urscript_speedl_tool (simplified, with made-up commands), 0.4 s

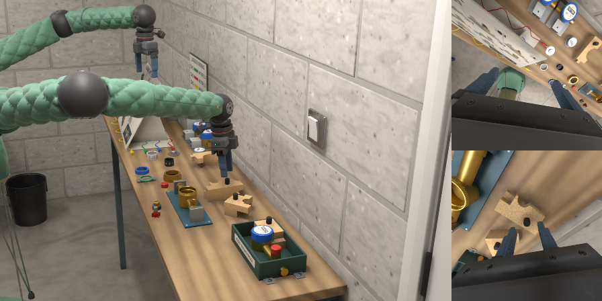R 4 673 1621, 11 99 -4, 30 1 95, 44. L -303 454 2080, 0 100 0, 60 0 -80, 110. Camera 764, 0 35 94, 100 0 0

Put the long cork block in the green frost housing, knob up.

right: speedl(in_tool([0.000, 0.003, 0.028, -0.02, -0.01, 0.02]), a=5)
right: rq_move(187)
left: speedl(in_tool([0.000, -0.001, 0.000, 0.00, 0.00, 0.00]), a=5)
left: rq_move(0)
